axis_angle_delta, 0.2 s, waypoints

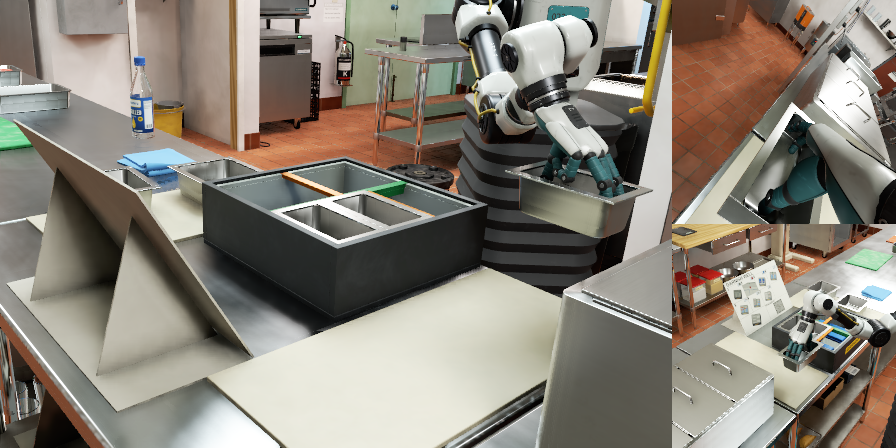R 604 -138 1096, -6 -6 -100, 72 69 -8, 94, tips 19 -2 126, 25 124 114, 4 91 125, -14 122 115, -19 34 62. Base. Camera 1556 -498 1395, -94 2 -35, 0 100 4

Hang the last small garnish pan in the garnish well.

position: 0.2 0.0 -0.1; gripper: 9.6; thumb: 0.5 -3.4 -1.7; index: 0.0 1.5 -1.2; ring: -0.3 1.7 -1.2; little: 0.0 0.0 0.0
base: -0.4 0.0 -0.6
